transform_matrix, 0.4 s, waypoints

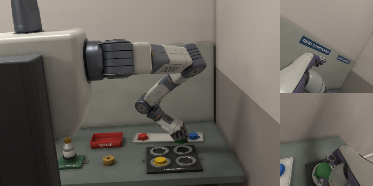R 506 -435 75, 35 -29 -89, -64 -76 0, 26, tips 15 19 124, 15 75 126, 6 44 67, -9 41 60, -21 40 55. L 617 67 346, 5 -98 -20, -94 3 -34, 96, tips 15 12 123, 21 -106 124, 4 -106 125, -13 -107 122, -28 -104 102. Base. Camera -833 -310 654, 96 3 -26, 1 -100 -6
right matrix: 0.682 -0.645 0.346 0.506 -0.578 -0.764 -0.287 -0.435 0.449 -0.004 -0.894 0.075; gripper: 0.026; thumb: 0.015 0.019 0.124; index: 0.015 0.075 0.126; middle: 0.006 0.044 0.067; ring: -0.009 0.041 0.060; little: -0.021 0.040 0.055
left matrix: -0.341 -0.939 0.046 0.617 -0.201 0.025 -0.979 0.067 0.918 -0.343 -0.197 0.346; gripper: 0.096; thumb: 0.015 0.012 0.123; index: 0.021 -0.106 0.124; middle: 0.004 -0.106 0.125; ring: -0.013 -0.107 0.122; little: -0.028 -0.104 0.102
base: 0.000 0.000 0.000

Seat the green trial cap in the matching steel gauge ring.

right matrix: 0.614 -0.726 0.309 0.404 -0.651 -0.687 -0.322 -0.440 0.446 -0.004 -0.895 0.059; gripper: 0.011; thumb: 0.015 0.024 0.123; index: 0.016 0.069 0.125
left matrix: -0.341 -0.939 0.046 0.617 -0.201 0.025 -0.979 0.067 0.918 -0.343 -0.198 0.346
